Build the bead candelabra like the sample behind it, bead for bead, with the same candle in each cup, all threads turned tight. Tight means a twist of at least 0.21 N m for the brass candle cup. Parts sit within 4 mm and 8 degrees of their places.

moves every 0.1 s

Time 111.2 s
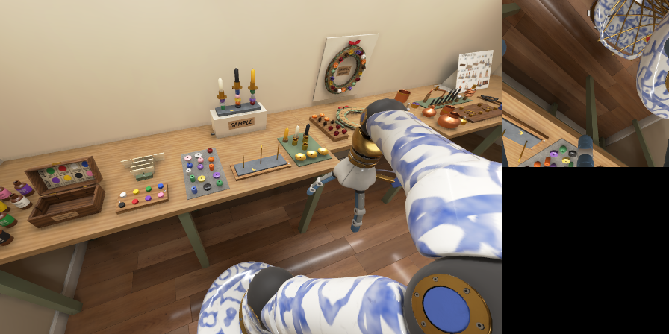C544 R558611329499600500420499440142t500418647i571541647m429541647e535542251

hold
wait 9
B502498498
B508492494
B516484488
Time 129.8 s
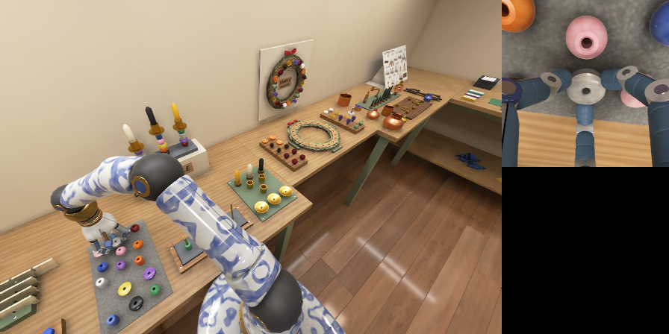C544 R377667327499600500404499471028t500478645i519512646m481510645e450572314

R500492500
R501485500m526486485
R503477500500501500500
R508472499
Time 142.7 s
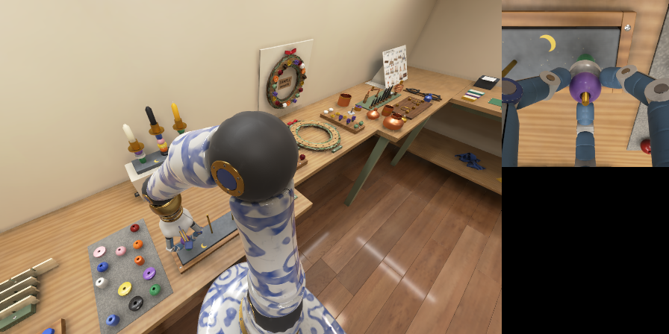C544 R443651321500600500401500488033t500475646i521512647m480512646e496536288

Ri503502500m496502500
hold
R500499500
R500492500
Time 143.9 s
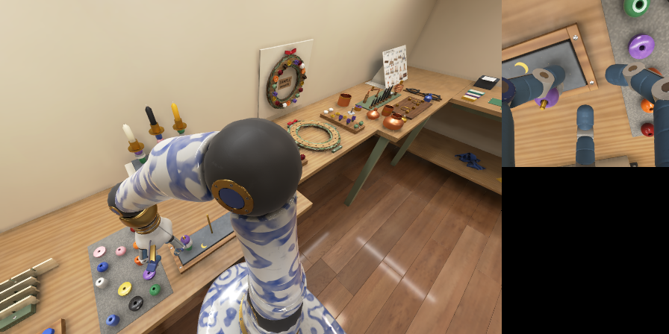C544 R435644310500600501402500519043t500470646i526515647m474515646e496535283

R480512472499517501500
R480512472499518501500
R479511473499518501500
R479511472500518500500
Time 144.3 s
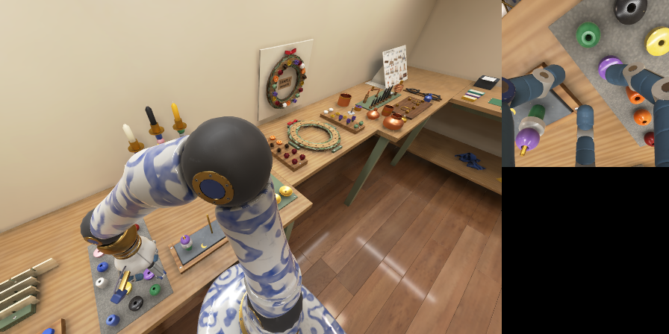C544 R426649298500600501410499544043t500470646i526515647m474515646e490537287

R480512472500518500500
R480512472499518501500
R481511473499517501500
R484509478500514501500
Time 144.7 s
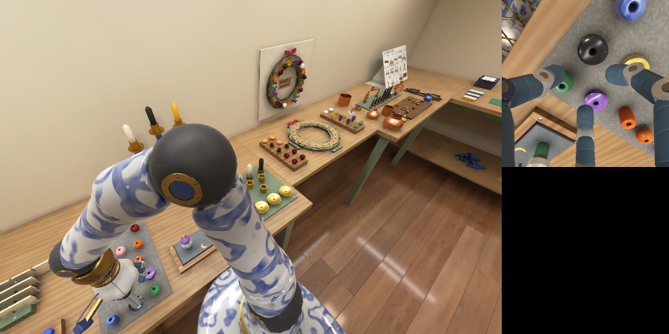C544 R416655284500600501427499568043t500470646i526515647m474515646e480540289

R489507484500511500500
R494503492
hold
R500499500
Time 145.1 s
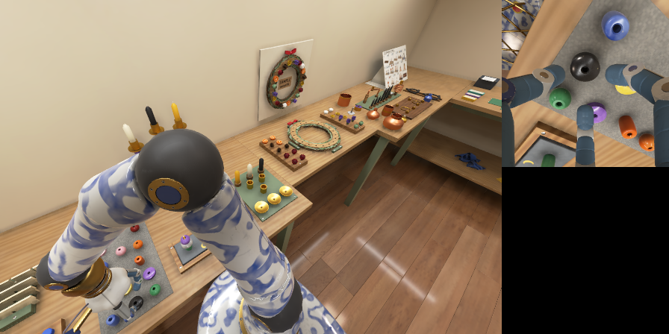C544 R414656281500600501432500573043t500470646i526515647m474515646e476542289

hold
R500501500
R500506501
R499511501
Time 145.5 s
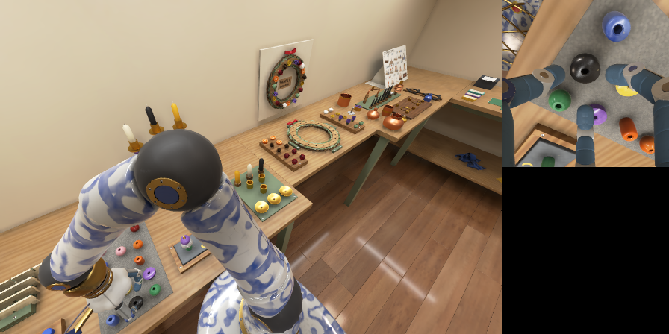C544 R414658282500600501432499573043t500470646i526515647m474515646e475542289

R499518501e489507508
R500523500e486509509
R500519500
R500512500
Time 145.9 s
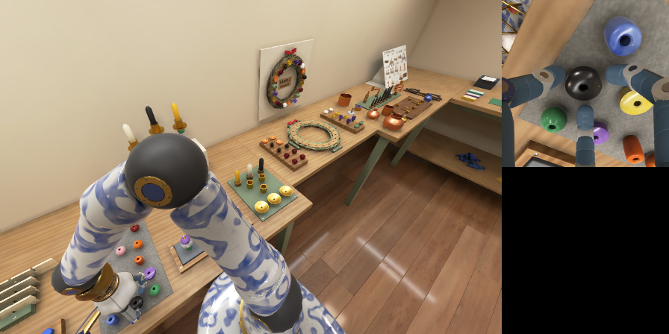C544 R414666282500600501432500573043t500470646i526515647m474515646e470545292

hold
hold
hold
R500500500t500505500i495498500m504498500
hold
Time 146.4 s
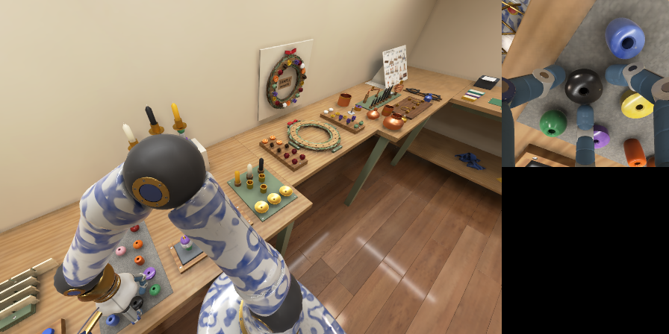C544 R413667282500600501432499573042t500471646i525514647m475515646e469546292

Rt500505500i495498500m504498500
Rt500505500i496497500m504498500
Rt500505500i496497500m504498500
Rt500499500i496497500m499500500
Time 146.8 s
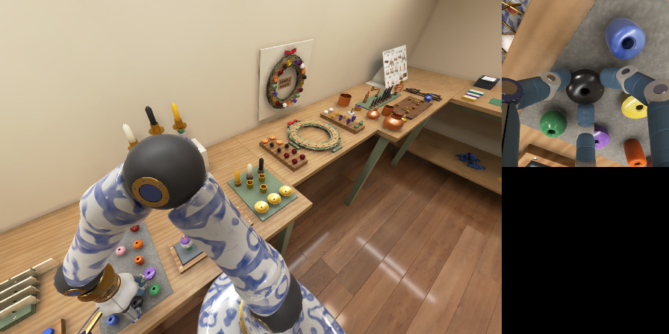C544 R413667282500600501432499573032t500477647i520512647m478513647e469546292

Rt500511495i486492493m514491493
Rt500523488i473484482m528483483
Rt500526487i472483480m531483481
Rt500522489i475485484m527484484
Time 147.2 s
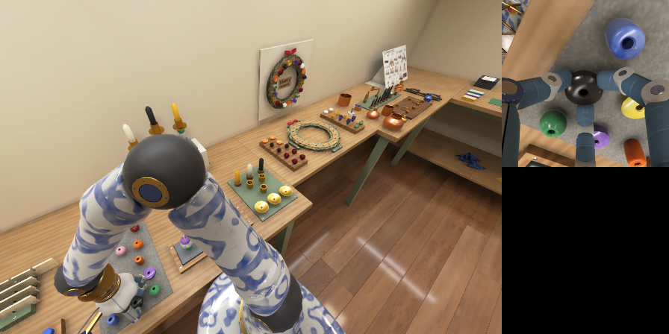C544 R413667282500600501432499573028t500478646i517510646m479512646e469546292

Rt500522489
hold
hold
R500491500
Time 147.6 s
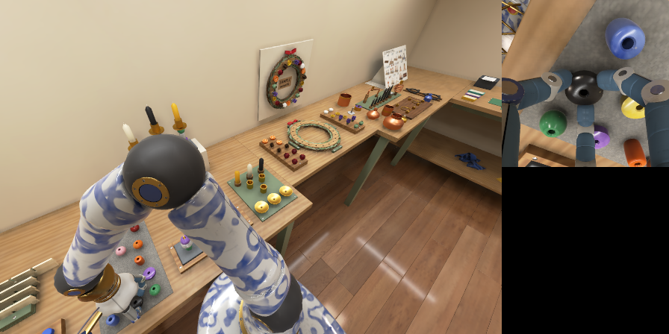C544 R414667282500600501432499573028t500478646i517511646m479512646e469546292

R501482502
R506475507500497500500
R512472514500492500500
R521472524500487500500t500523488i474484483m528482482
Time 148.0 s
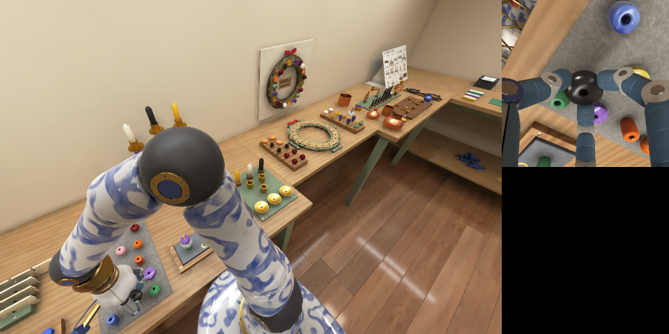C544 R416657285499600501428499569028t500478646i517511646m479512646e477542291

R529474532500484500500t500526485i471483479m531481478
R532476536500483500500t500529483i468481476m534479475
R533476537500482499500t500530482i467480474m536478473
R533476537500482499500
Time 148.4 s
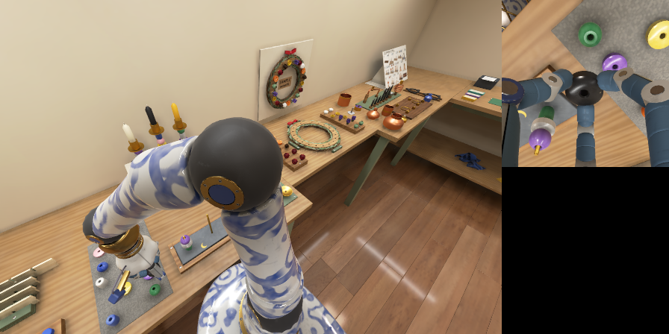C544 R429647299499600500413499549028t500479646i517511646m479512646e494536284

R533476537500482499500
R533476537501482499500
R533476537501482499500
R533476537501483499500
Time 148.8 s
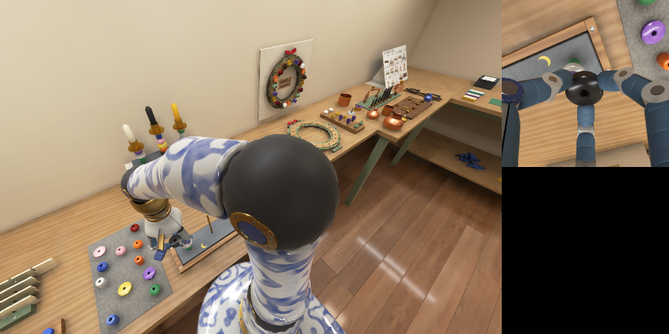C544 R443636315498600500403498524028t500479646i517511646m479513646e503534274

R533477537500483498500
R532477536500482498500
R530478535501483499500
R523483527501486499500
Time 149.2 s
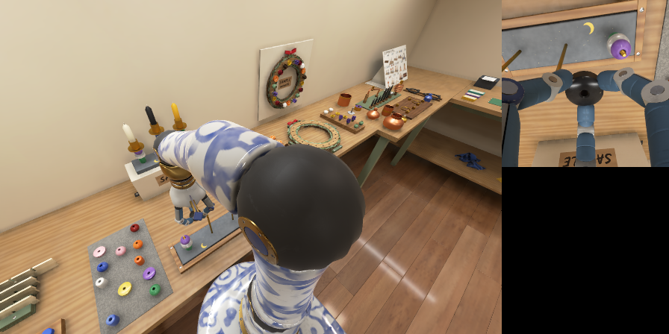C544 R456626330499600500400499498028t500479646i517511646m479513646e505534271

R516489518500489499500
R508494509500494499500
Rt500524487i473482481m530480479
R500500500t500521490i477484485m526482483
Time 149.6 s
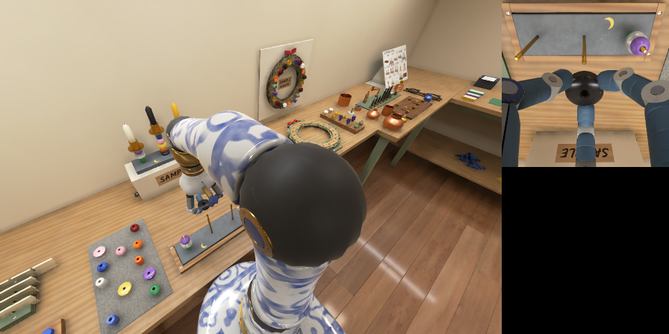C544 R461623335499600500401499488028t500479646i517511646m479512646e506534272

hold
R500501500
R500507500
R501514499
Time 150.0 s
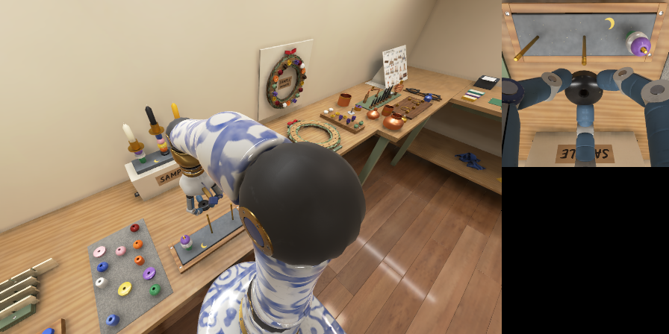C544 R461624335500600500401499488028t500478646i517510646m479512646e505534273

R502519499
R502521498
R501518499t499524487i475484483m528481481
R500515500t499526485i472482480m531480478
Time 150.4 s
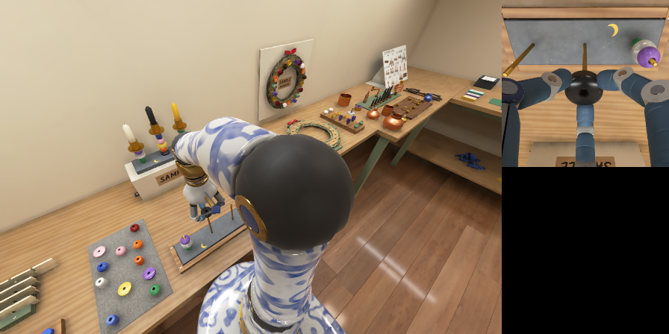C544 R461633334500600500401500488028t500478646i517510646m479512646e504534275

R500518500t499525486i473483481m530480479
R500523500t499522489i477485485m526482483
R500530500t499523488i475484483m528481481
R500534500t499526486i472482480m531480478
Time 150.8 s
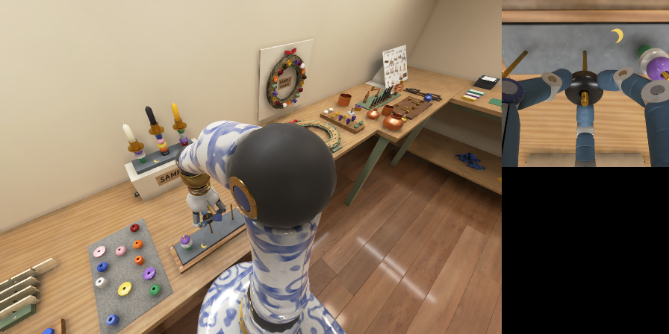C544 R461643334500600500401500488028t500478646i517511646m479512646e502535281

R500534500t499525487i473483481m530480479
R500532500t499522488i477484484m527482482
R500524500t499524487i474483482m529480480
R500515500t499527485i471481478m532479476
